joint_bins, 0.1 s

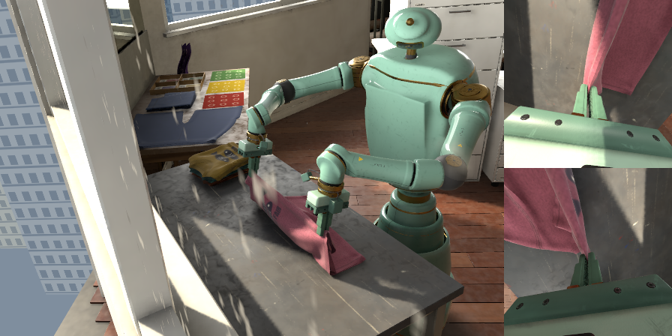R joints 88 29 -79 77 104 -103 -11, 616 -176 940, 20 1 -98, 98 0 20, 4. L joints 79 33 -65 78 101 -112 -15, 616 233 938, 19 0 -98, -98 1 -19, 6. Torso joints 301. Base. Camera 1210 1043 1676, -39 -80 -47, -88 47 -8

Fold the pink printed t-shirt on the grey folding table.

128 128 128 129 128 128 128 2 128 128 128 129 128 128 128 17 128 128 128 128
